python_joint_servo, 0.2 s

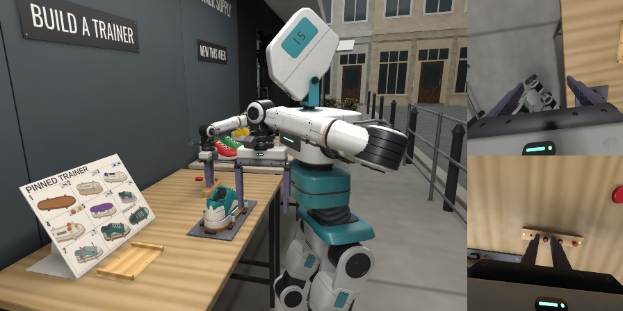R joints 94 74 -98 110 -91 86 -115, 406 -377 52, 0 -1 -100, -48 -87 1, 29. L joints 118 71 -97 125 -71 101 -64, 338 299 192, 0 1 -100, 87 -49 -1, 115. Torso joints 368. Base. Camera 569 1075 526, -19 -96 -23, -98 20 -3
right.servo_j([1.634, 1.297, -1.715, 1.922, -1.586, 1.493, -2.012])
right.gripper.move(0.029)
left.servo_j([2.063, 1.238, -1.687, 2.182, -1.239, 1.771, -1.111])
left.gripper.move(0.115)
torso.move(0.368)
base.move(0.000, 0.000, 0.000)

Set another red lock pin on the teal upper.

right.servo_j([1.633, 1.305, -1.714, 1.930, -1.590, 1.486, -2.011])
right.gripper.move(0.000)
